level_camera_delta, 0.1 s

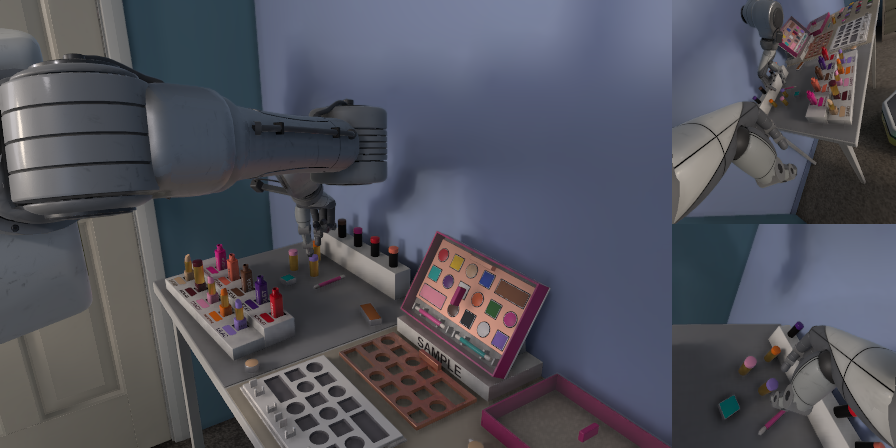R -62 540 1157, 0 100 0, 33 1 94, 21, tips 14 25 134, 16 76 135, 7 47 80, -11 44 71. L -410 452 1265, 0 100 0, -98 0 20, 14, tips 15 -29 135, 17 -73 135, 7 -47 80, -11 -43 71. Camera 614, -1 39 92, 100 3 0

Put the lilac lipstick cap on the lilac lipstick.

R499502501500500500500t500501500i500499500m500500500r500500500 L500500500t500500500i499500499m500500500r500500500
